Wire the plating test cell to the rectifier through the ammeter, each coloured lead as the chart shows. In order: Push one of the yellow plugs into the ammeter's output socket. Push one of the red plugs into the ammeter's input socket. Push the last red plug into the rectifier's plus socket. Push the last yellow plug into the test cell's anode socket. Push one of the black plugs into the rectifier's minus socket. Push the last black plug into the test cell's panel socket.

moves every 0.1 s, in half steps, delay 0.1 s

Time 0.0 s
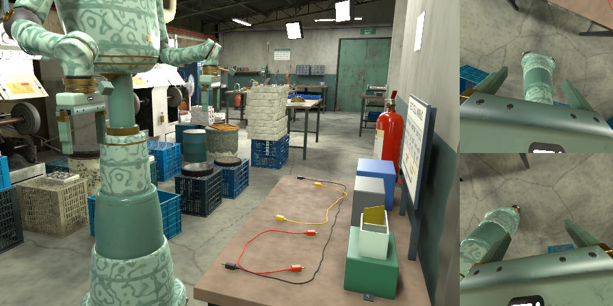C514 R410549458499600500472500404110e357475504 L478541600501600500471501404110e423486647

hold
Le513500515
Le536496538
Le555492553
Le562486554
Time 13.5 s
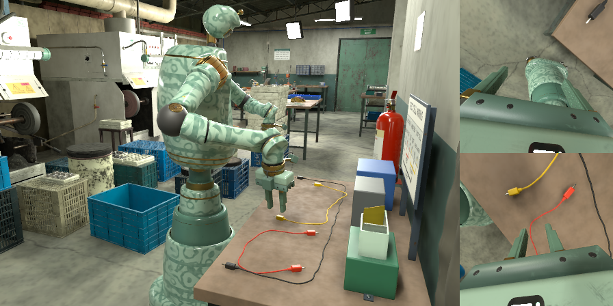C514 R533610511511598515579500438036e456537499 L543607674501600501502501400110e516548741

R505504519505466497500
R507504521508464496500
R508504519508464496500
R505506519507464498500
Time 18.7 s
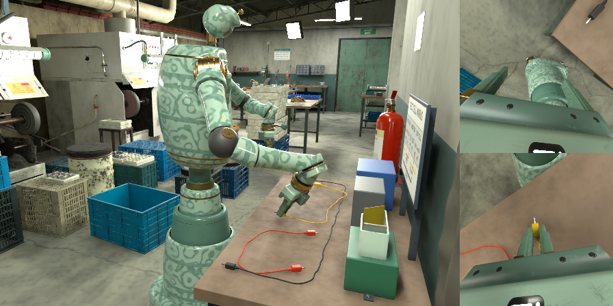C514 R539623535463587533568501574013e492555507 L543607674501600501502501400110e516547741

R503478502500536500500
R504482501500538500500
R507486501502538501500
R513488500500538500500e478494493
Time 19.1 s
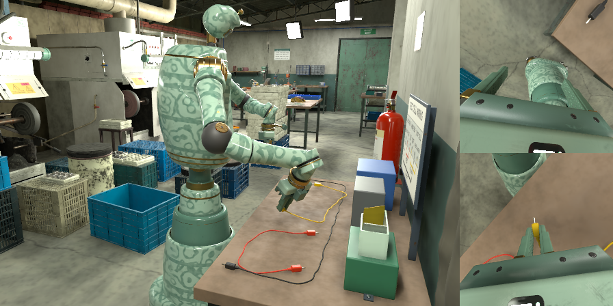C514 R540619536473587541585501553013e487551503 L543607674501600501502501400110e516547741

R516492500501538498500
R520496498501538498500
R522498494500538500500
R522500494500538500500
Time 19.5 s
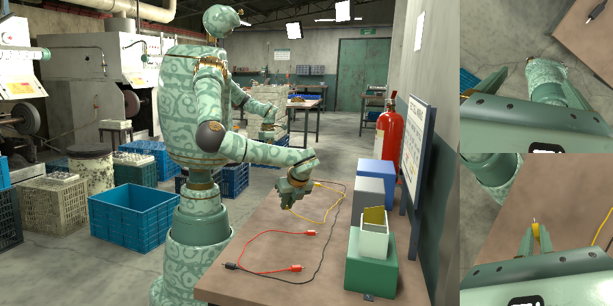C514 R544617535487587548596500527013e483550502 L543607674501600501502501400110e516548741

R522500494500538500500
R523500493500538500500
R523500493500538500500
R522500494498538499500
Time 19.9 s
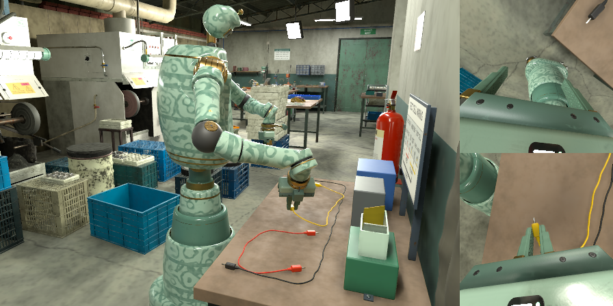C514 R549618534500587550600501498013e480550502 L543607674501600501502501400110e516548741

R522500494498538499500
R523498493501538498500e484510508
R523498493501538498500
R522500492500538500500
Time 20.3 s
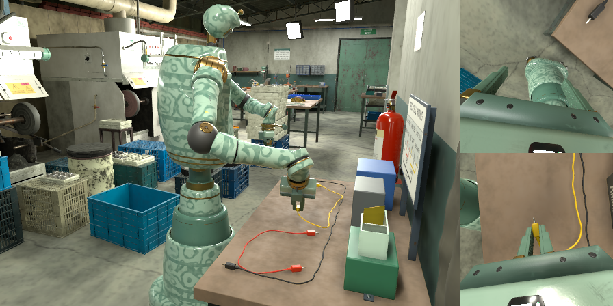C514 R554618532515587548595500470013e477551503 L543607674501600501502501400110e516547741

R522500492500538500500
R522498492500538500500
R522500492498538499500
R523500490498538499500
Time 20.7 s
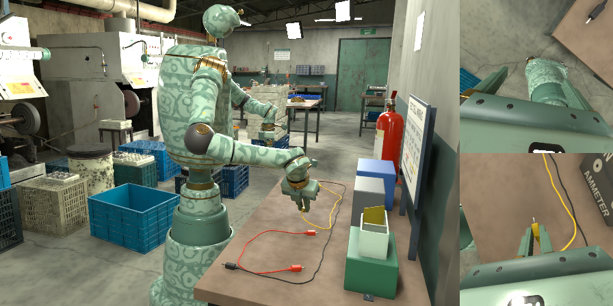C514 R559618530528587541583500444013e474552504 L543607674501600501502501400110e516547741

R522498492500538500500
R520500490500538500500
R520500490500538500500e495518513
R521498489500538500500e495522516
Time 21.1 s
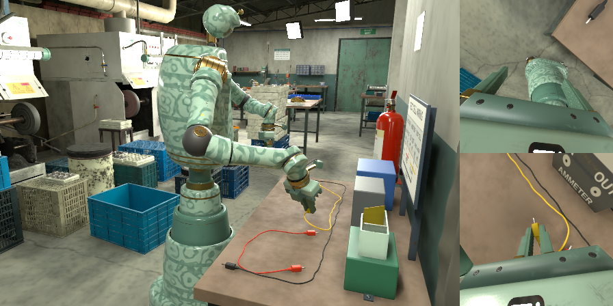C514 R563618529537587533566500425013e473553505 L543607674501600501502501400110e516547741

R521498489500538500500
R521500489498538499500
R520500490498538499500
R520498490500538500500
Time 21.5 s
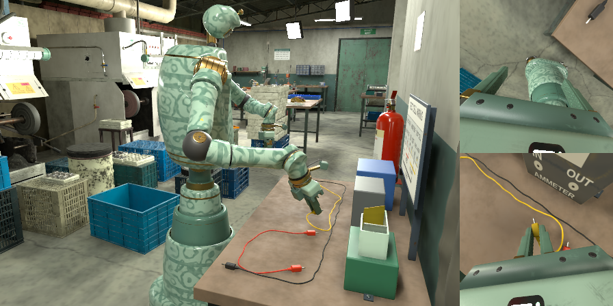C514 R568618526545587521542500409013e472558508 L543607674501600501502501400110e516548741

R519500489500538500500
R519500489500538500500
R519498489500538500500
R519498489500538500500e512532537
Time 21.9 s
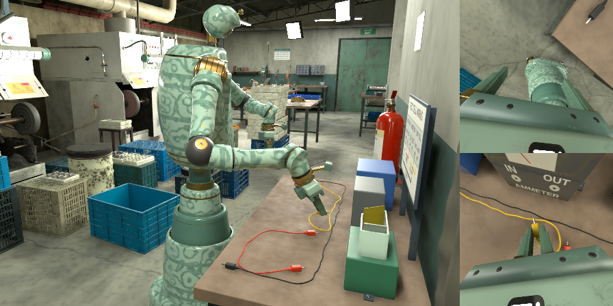C514 R573618523549587505512500401013e474563513 L543607674501600501502501400110e516548741

R519500489500538500500
R519500489498538499500
R516500490498538499500
R516498490500534500500
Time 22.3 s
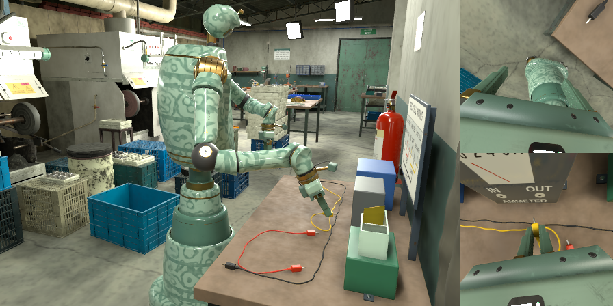C514 R577618521549587491483499401013e477570521 L543607674501600501502501400110e516547741

R515498491500528500500
R512500491500522500500
R509500495500514500500
hold
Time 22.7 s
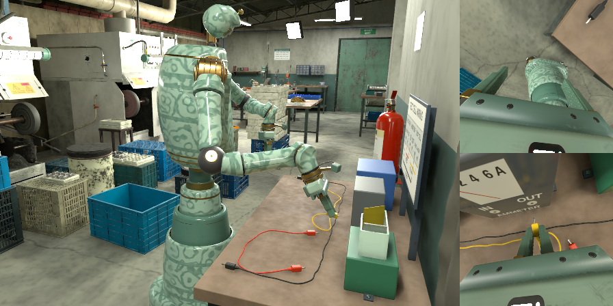C514 R580618519546587482464500407013e482574527 L543607674501600501502501400110e516547741

R501500498
R500500500
hold
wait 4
R504498498
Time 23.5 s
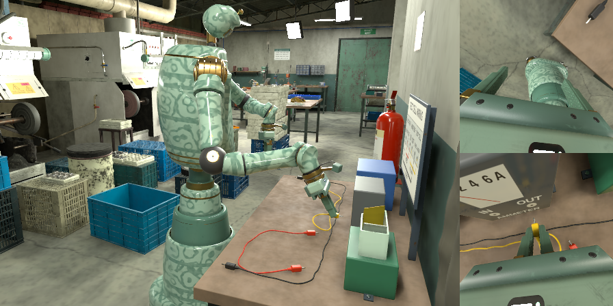C514 R580618519546587481463500407013e483574527 L543607674501600501502501400110e516547741

R509498495
R516498492
R520498490
R519498492
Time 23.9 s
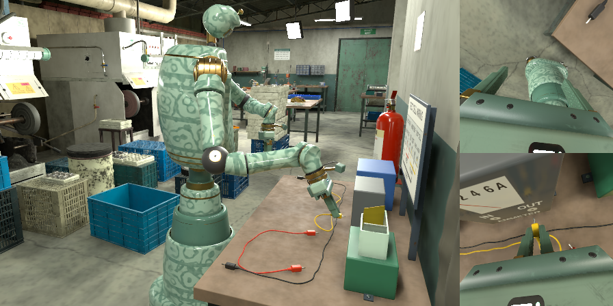C514 R583618517546587481463500407013e485574527 L543607674501600501502501400110e516547741

R516498492
R516498492
R519498492
R522500492498500499500
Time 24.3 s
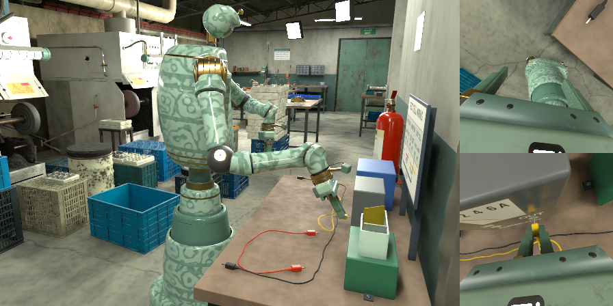C514 R587618516546587482463500407013e489573527 L543607674501600501502501400110e516547741

R525498491498500496500
R526498490
R527498488
R524498489
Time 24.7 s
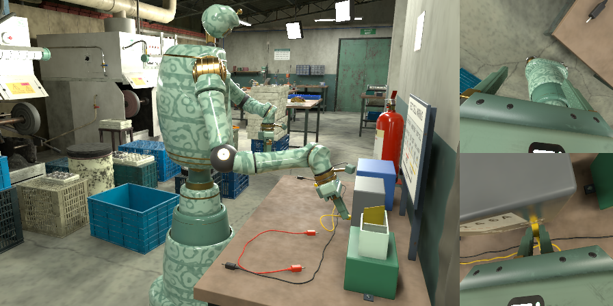C514 R589618515545587482463499407013e492573527 L543607674501600500502500400110e516547741

R523498490498500493500
hold
hold
R516498492
R509498495498500496500
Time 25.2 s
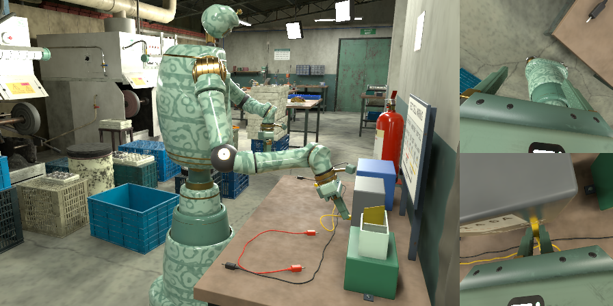C514 R589618515545587482464499407013e493572527 L542607674501600500502500400110e516547741

R504498498
R499498502500500497500
R499498502
hold
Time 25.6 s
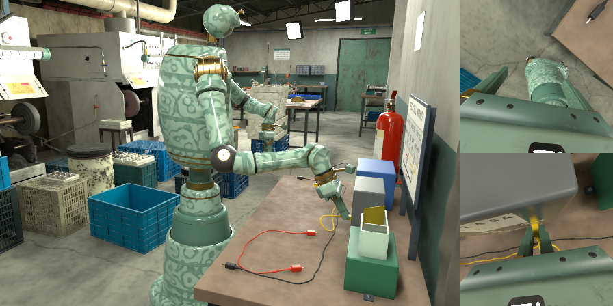C514 R589618515546587481464499407013e492573527 L543607674501600501502501400110e516547741

hold
R499498502500500500523
hold
R497498500
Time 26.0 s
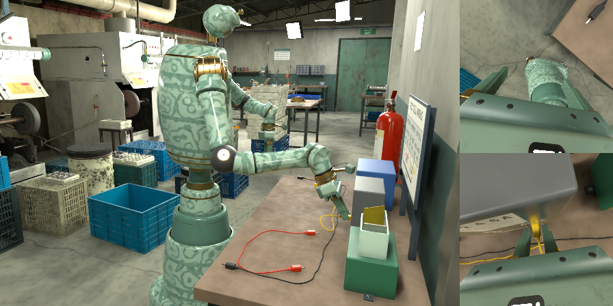C514 R589618515546587481464499407036e492573527 L543607674501600501502501400110e516547741

hold
hold
hold
R496494502
R492486504
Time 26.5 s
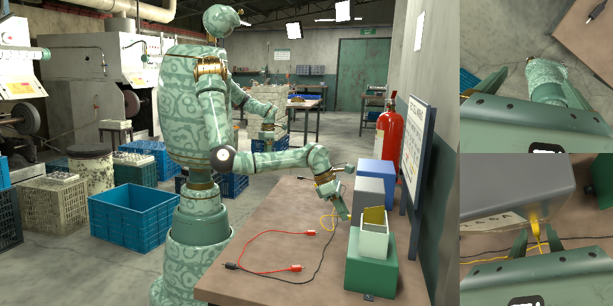C514 R589618515546587481464499407036e491573527 L543607674501600501502501400110e516547741

R483476505
R475466509
R462454513
R450446519
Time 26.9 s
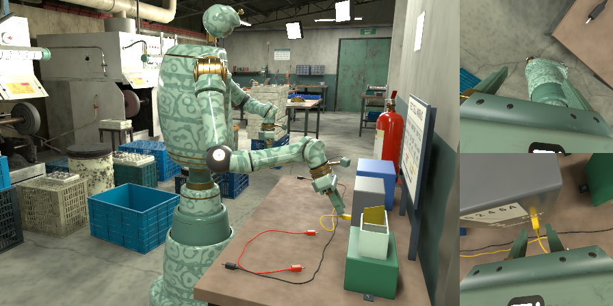C514 R585612517546587481464499407036e488573526 L543607674501600501502501400110e516547741

R444446520
R447452519
R460464515
R474478510
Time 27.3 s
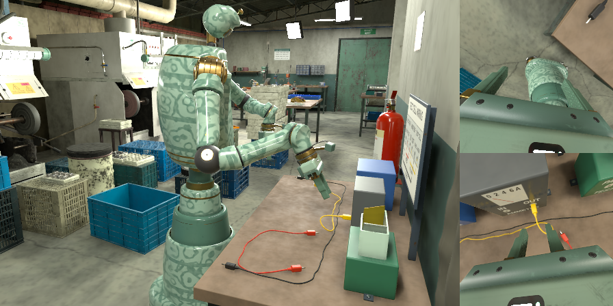C514 R575602520547586481464499407036e479572525 L543607674501600501502501400110e516547741

R488490506
hold
hold
hold
B502499498
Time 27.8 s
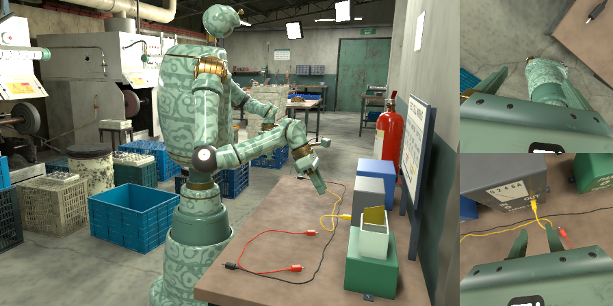C514 R571599522546587481464499407036e477572525 L543607674501600501502501400110e516547741

B506498492
B512496485
B519495477
B524493471
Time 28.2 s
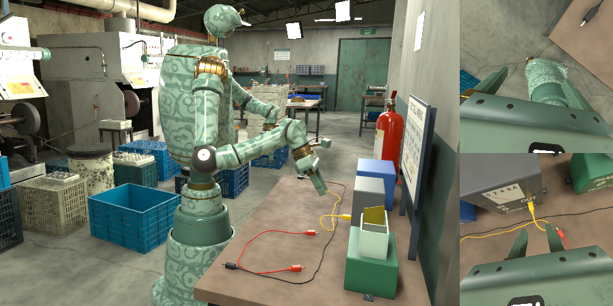C514 R571599520546587480462499407036e478572524 L545607673501600500501500400110e521547739

B526492468
B528491467
B527491468
B524492471
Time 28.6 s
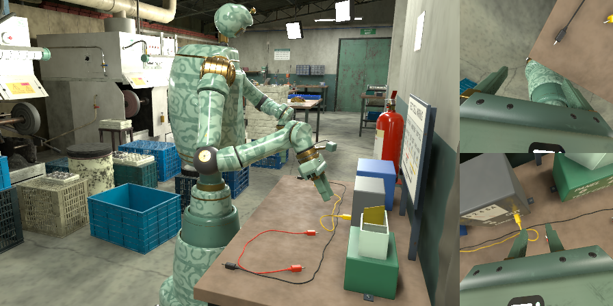C514 R572599508544587477454499411036e479572519 L560607662501600500492500400110e543547730

B519494476
R497498500 B514496483
B507498491
hold
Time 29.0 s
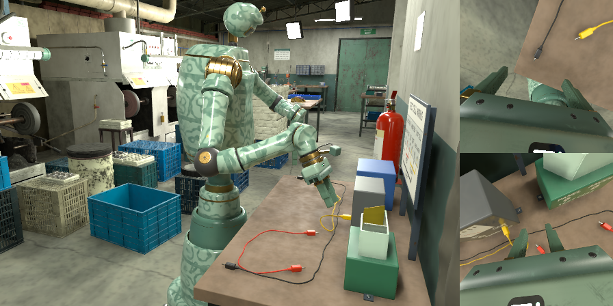C514 R572599496542587473447499415036e480572516 L572607651501600501484501401110e559547721

hold
hold
hold
hold
